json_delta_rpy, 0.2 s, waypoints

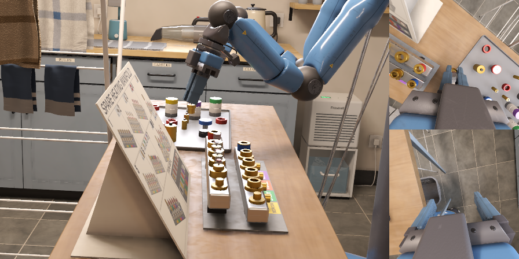R 518 -323 953, 34 0 -94, 0 -100 0, 94. L 592 437 1011, 31 14 -94, 42 -91 0, 14. Base. Camera 576 1924 1338, 0 -96 -27, -100 -2 5

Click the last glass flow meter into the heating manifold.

{"right": {"position": {"x": 0.0, "y": -0.1, "z": -0.1}}, "left": {"position": {"x": -20.0, "y": 51.1, "z": -0.3}, "rotation": {"roll": 0.2, "pitch": 0.5, "yaw": 5.2}, "grip": 0.01}, "base": {"forward": 0.1, "left": -0.2, "turn_left": 0.0}}
